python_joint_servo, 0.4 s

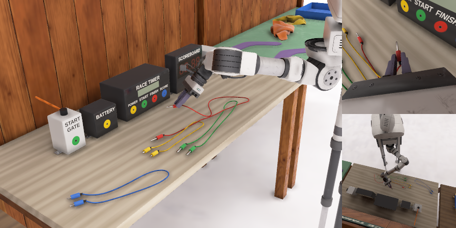R joints -33 105 106 116 124 87 -118, 784 -85 62, 59 34 -73, 50 -87 1, 13. Torso joints 586. Base. Camera 400 1401 781, 24 -86 -45, -97 -25 -4
arm.servo_j([-0.583, 1.829, 1.855, 2.018, 2.158, 1.514, -2.059])
arm.gripper.move(0.013)
torso.move(0.586)
base.move(0.000, 0.000, 0.000)

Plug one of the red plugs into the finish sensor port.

arm.servo_j([-0.353, 1.799, 1.830, 2.028, 2.165, 1.569, -2.070])
arm.gripper.move(0.000)
